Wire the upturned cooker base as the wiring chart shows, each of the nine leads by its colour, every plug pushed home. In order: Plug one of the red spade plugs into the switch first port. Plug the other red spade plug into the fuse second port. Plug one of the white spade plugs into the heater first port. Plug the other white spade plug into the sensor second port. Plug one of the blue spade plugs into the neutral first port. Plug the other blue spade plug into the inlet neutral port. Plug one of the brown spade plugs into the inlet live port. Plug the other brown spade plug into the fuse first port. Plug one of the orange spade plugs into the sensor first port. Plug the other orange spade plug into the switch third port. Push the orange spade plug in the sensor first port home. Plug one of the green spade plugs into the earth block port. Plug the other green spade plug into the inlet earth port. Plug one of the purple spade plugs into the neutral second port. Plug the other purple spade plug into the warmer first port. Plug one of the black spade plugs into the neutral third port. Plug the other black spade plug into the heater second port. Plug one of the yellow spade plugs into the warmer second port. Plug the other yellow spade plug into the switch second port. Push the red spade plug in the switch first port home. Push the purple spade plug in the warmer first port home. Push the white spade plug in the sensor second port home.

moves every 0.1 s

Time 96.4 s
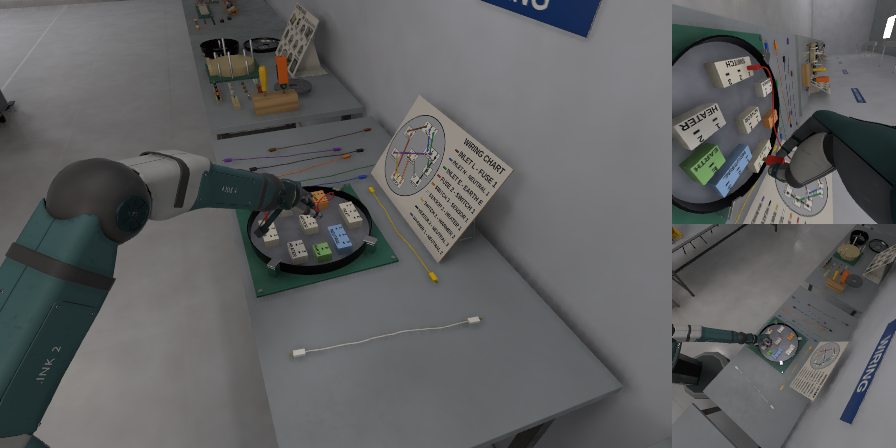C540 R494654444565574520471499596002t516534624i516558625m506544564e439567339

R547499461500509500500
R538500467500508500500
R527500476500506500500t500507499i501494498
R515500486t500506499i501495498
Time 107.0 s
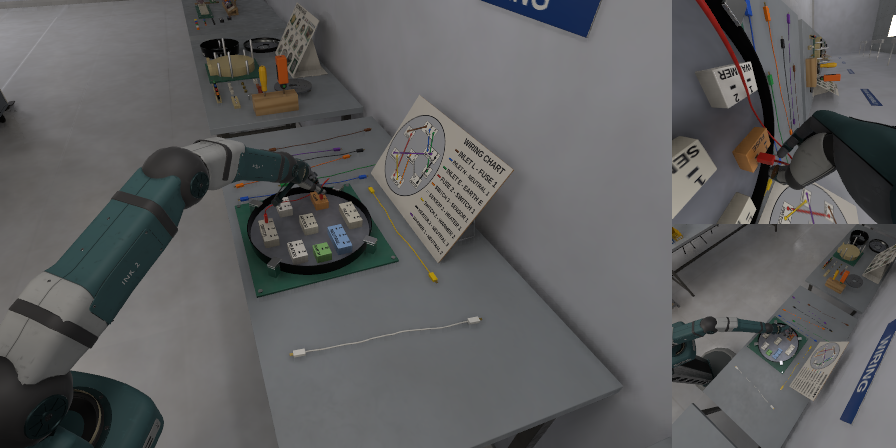C540 R492670493563575521468500595004t514533624i515561625m507543572e441588383

hold
Rt501504500i501496500
Rt500504500i500496500
hold
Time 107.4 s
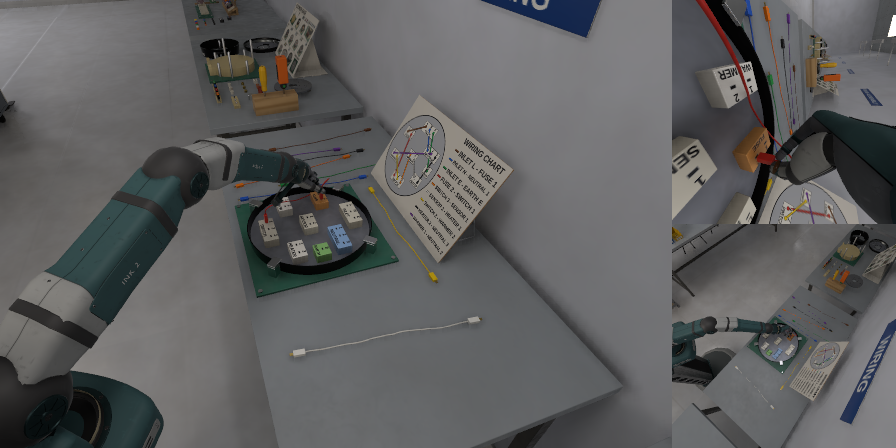C540 R492670493563575521468500595000t515538624i516557625m507543575e441588383

Rt500504500i500497500
Rt500504500i500501500
Rt500505500
Rt500506500
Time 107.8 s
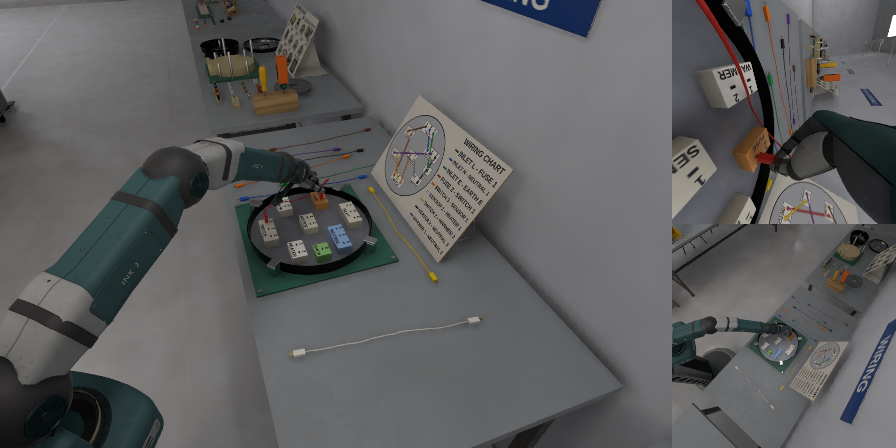C540 R492670492563575521468500595000t515541625i516558626m507543575e441588383

R500500500t500506500
hold
Rt501504498i501495499m500500499
Rt502509497i502489497m500500497
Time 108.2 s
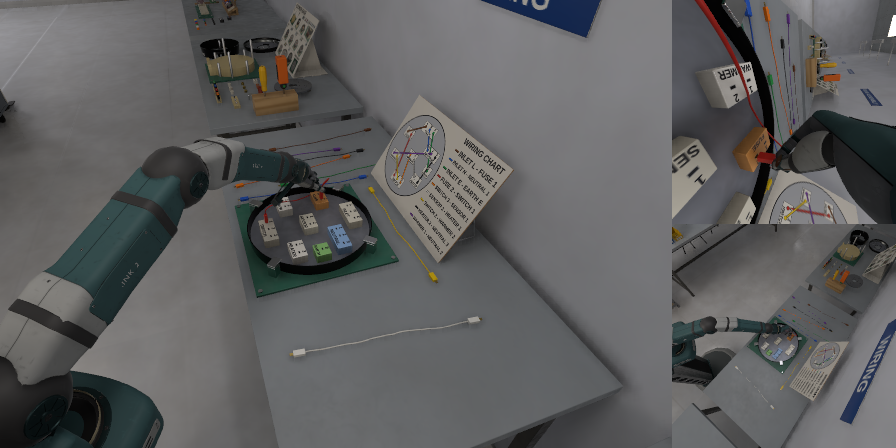C540 R492670492563575521468500595000t514543625i516558626m507543574e441588383

Rt501508497i501490497
Ri501491498m500500497
Rm500500497
Rm500500497
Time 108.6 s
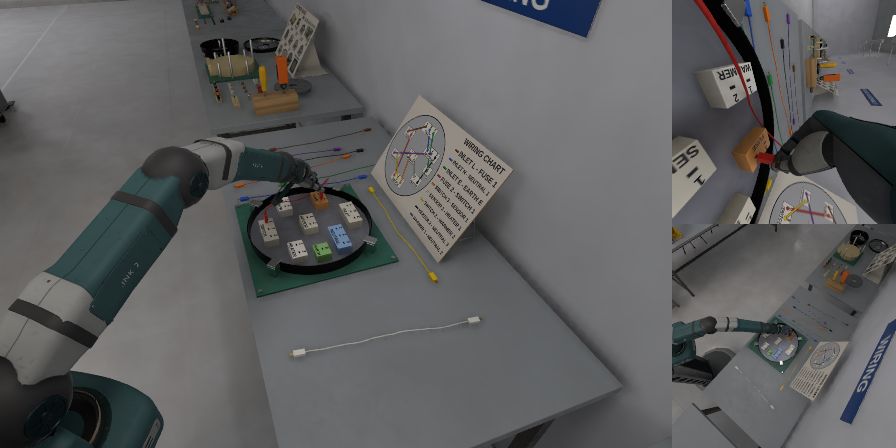C540 R492670492563575521468500595000t514542625i516556626m507543570e441588383

Rm500500497
Rm500500497
R501503499t501510497m500500497
R501506499500500499500t502512497i502491497m500500497
R500508499t502513496i502489496m500500497
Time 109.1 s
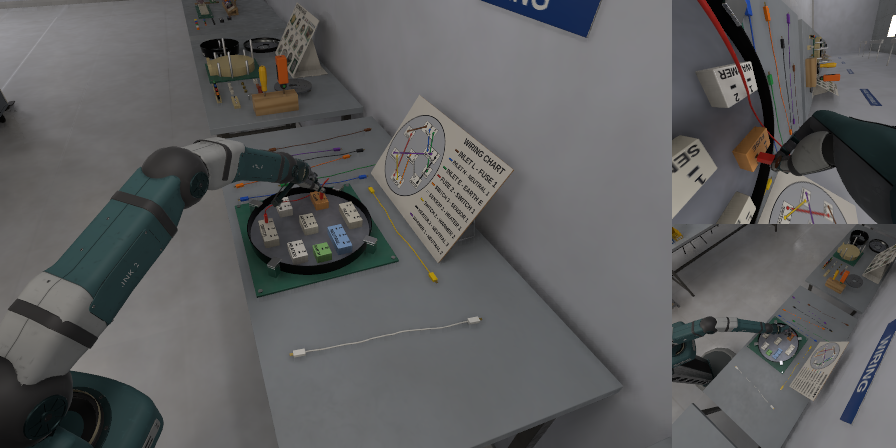C540 R492670492563574522468500595000t514542625i516556626m507544566e441588383

R500510499t502514495i502488495
R499512499t502516495i502485495m500501498
R499513499t503517494i503483494
hold
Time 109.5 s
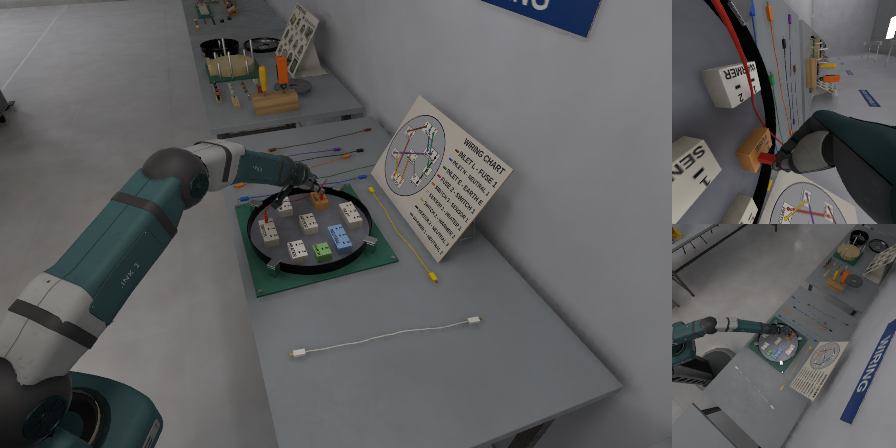C540 R492671492564574523467499595000t513544625i516556626m507544564e441588383

Rt503517494m500501499
hold
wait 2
R501506500t503514495i502486495m500499501
R501503500t503502499i501496498m500499504
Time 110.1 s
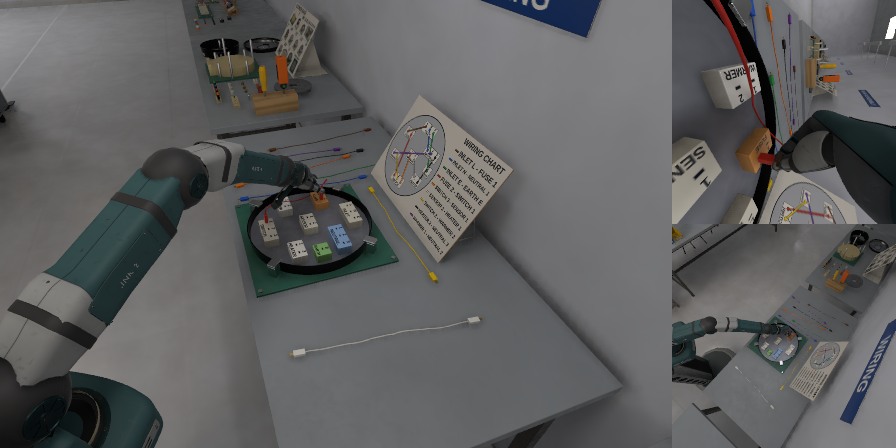C540 R492671492564574523467499595000t513544625i516556626m507545563e441588383

R501502500t502488499i500507499m500499508
R500501500499500500500t502484499i499511499m499499509
R500500500t502482499i499513500
Ri499511500m500499504
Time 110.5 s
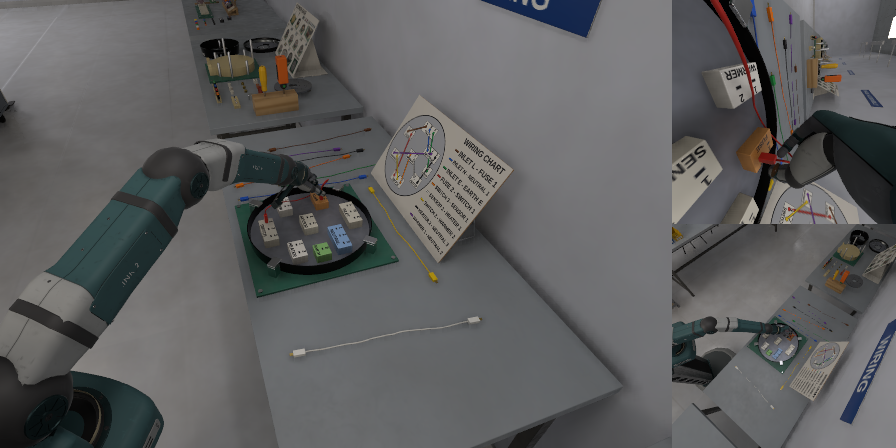C540 R492671492563574522467500595009t515530624i515565625m506544572e441588383

Rt500496500i499503500m500500502
R500498500i500499500
R497496499t500502500
R493492498
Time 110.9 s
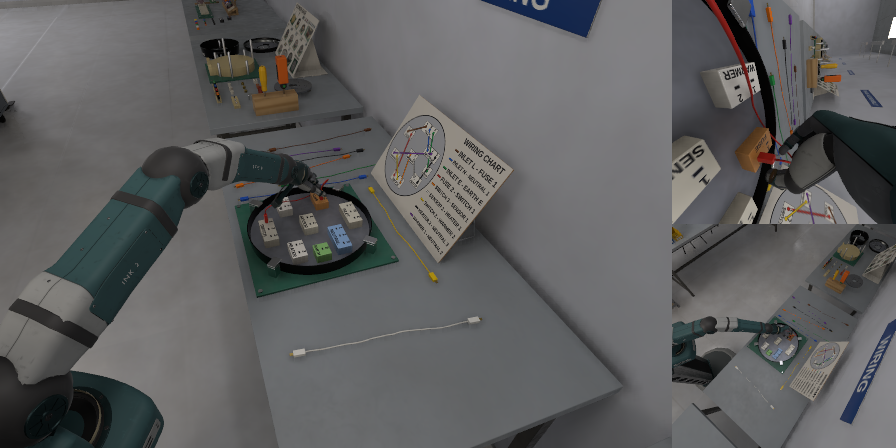C540 R491670492563574522467500594015t515526624i515568625m506543574e440587382

R487484496500499501500t500501500
R484476493500499501500
R491473484500500500500
R503474473500501499500
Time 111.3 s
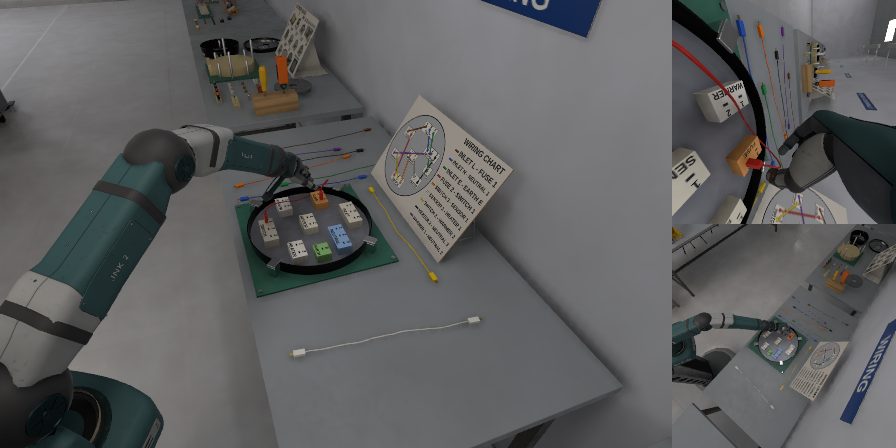C540 R486662489563574523466500594013t515527624i515567625m506543574e438577379

R517480463500503498500
R525485459500504497500
R523490465499503497500
R518493474499502498500
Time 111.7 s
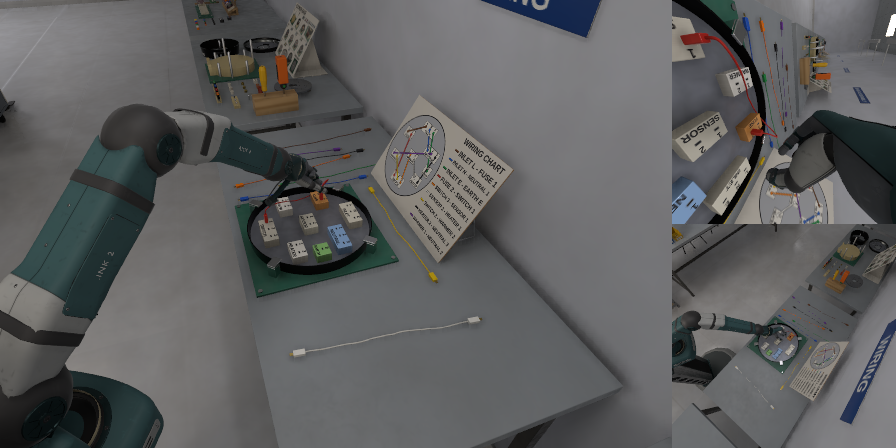C540 R494655474566572521470500595013t515527624i515567625m506543574e439565370

R510497486
hold
R502500499500500500500
hold
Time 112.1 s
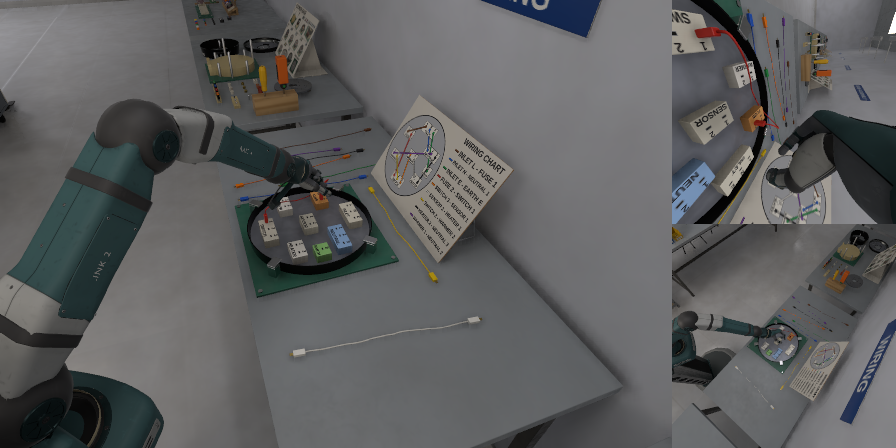C540 R496654470567571519471501596013t515527624i515567625m506543574e440563369

hold
hold
hold
B497500499
B487500498
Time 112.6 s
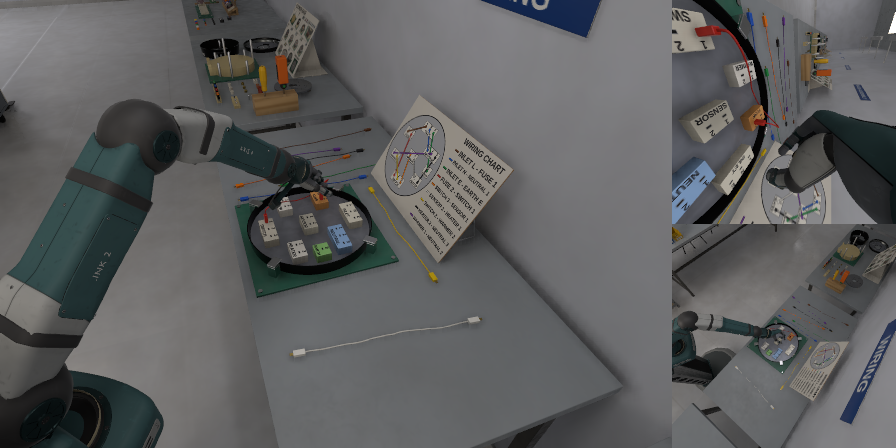C540 R497654470567571519472501596013t515527624i515567625m506543574e440563368

B474500497
B460500500
B449499502
B440499500
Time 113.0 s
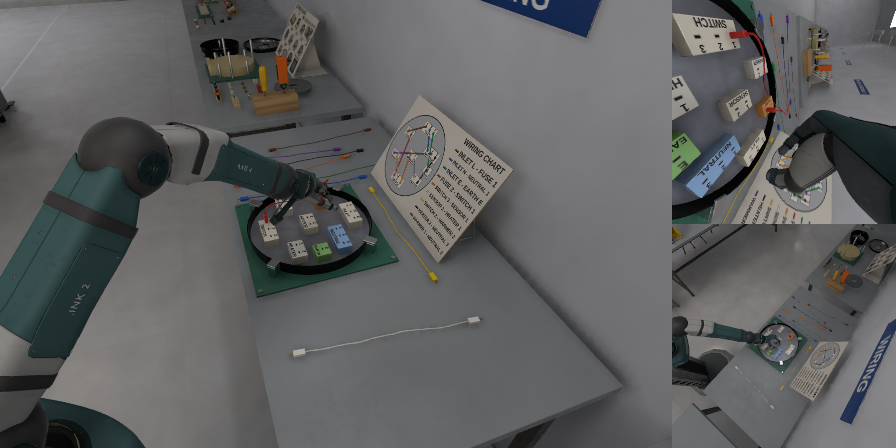C540 R500654453568571517474501597013t515527624i515567625m506543574e440563353

B436499497
B434499494
B436499494
B442499494
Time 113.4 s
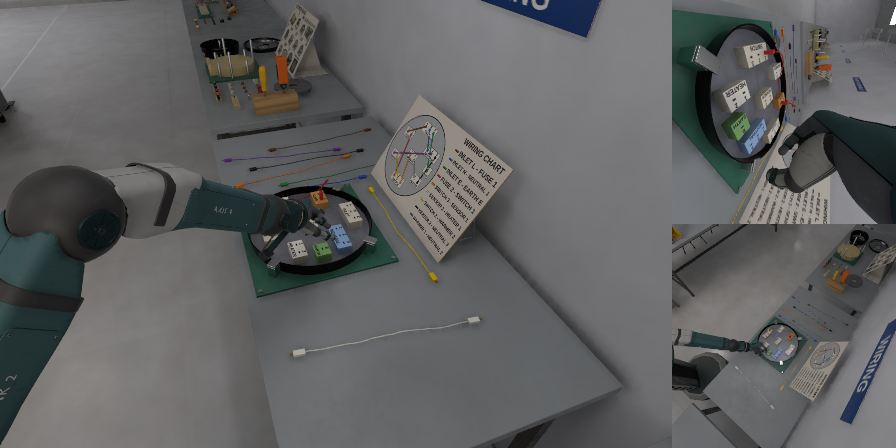C540 R499654424568571516477501597013t515527624i515567625m506543574e436563326

B451498494
B462498495
B474498495
hold
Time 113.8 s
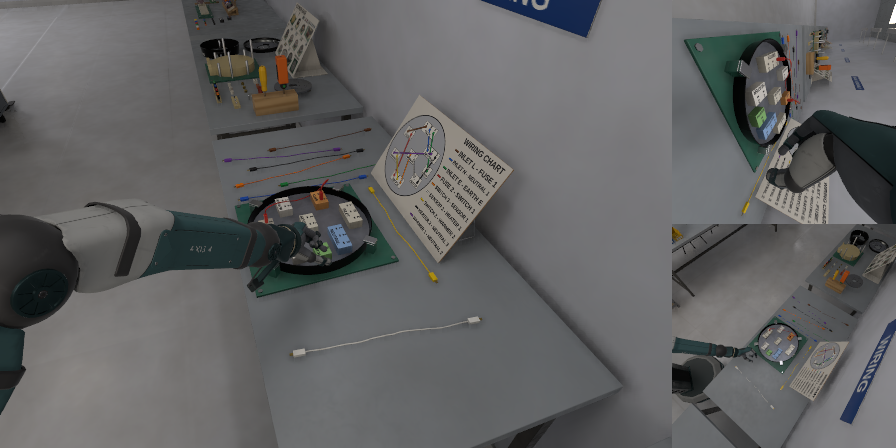C540 R497654406569571515478501597013t515527624i515567625m506543574e434563309

hold
hold
hold
hold
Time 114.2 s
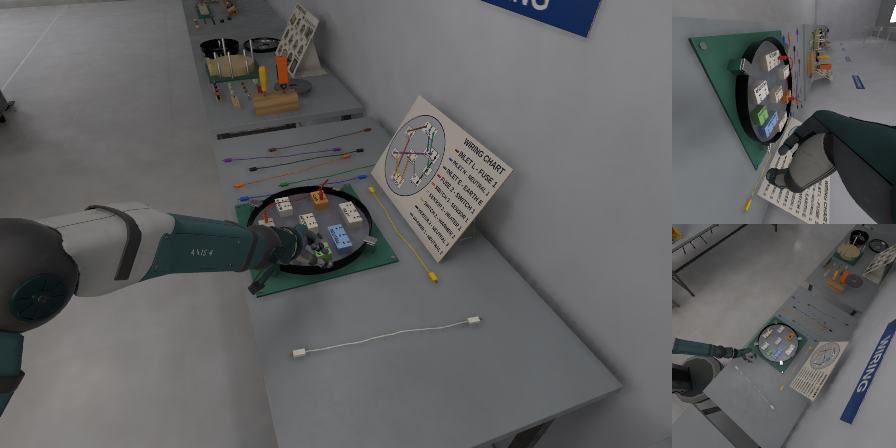C540 R498654406569571515478501598013t515527624i515567625m506543574e434563309

hold
hold
hold
hold
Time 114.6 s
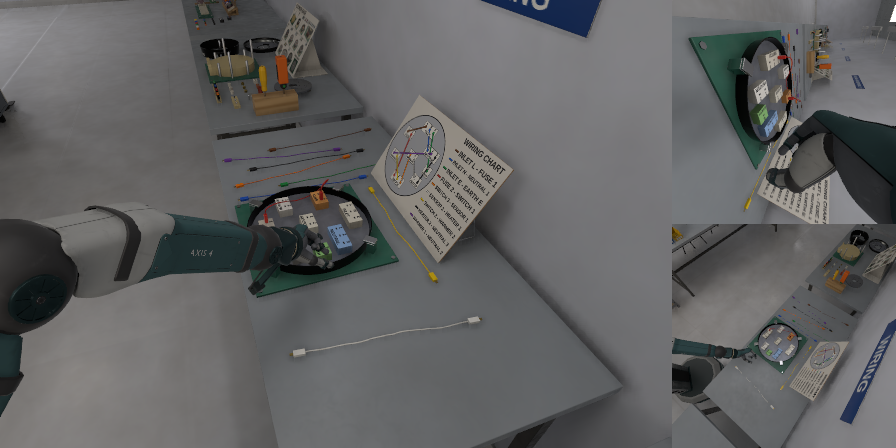C540 R498654406569571515478501598013t515527624i515567625m506543574e434563308

R495505490 B500500500
R488511479
R481517465
R475522456501500500500
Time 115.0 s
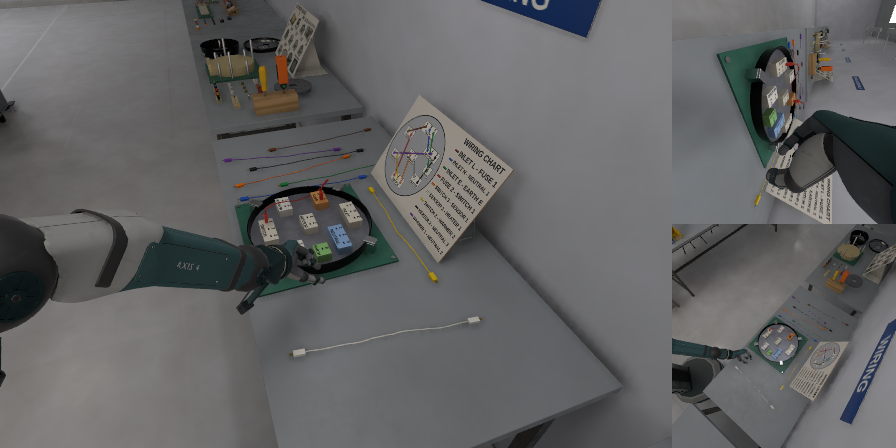C540 R492659396569571515478501598013t515527624i515567625m506543574e433559306

R472525451
R472526450
R474526451500500500500
R477527455
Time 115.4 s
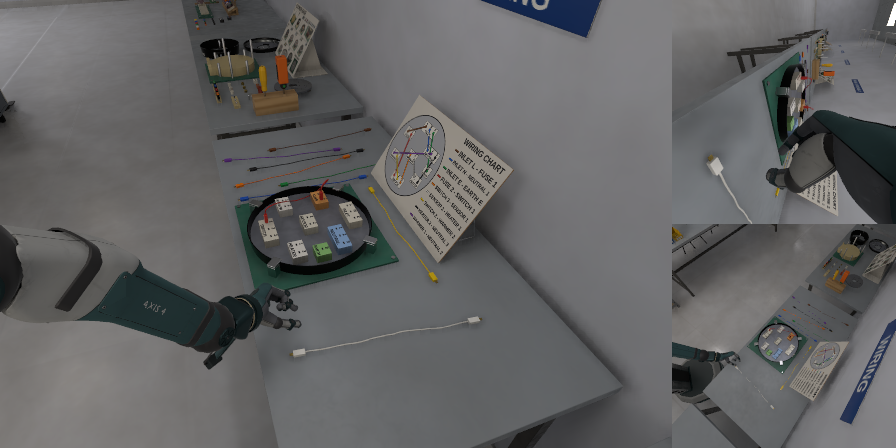C540 R480670376569571515478500598013t515527624i515567625m506543574e430554302

R486530468500501500500
R495531482
R502528493
R503521498
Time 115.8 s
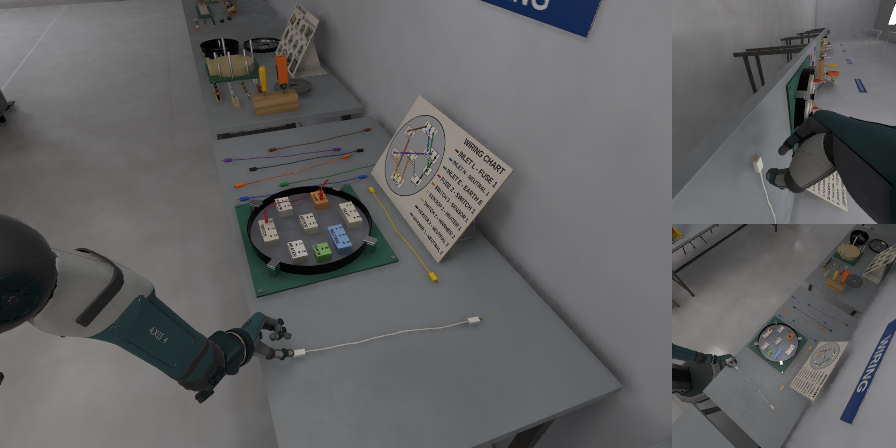C540 R478681369569571515479500598013t515527624i515567625m506543574e433559305

R503511500
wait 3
R500500500500500500500
hold
hold
R504503501500501500500t500501500i500499500
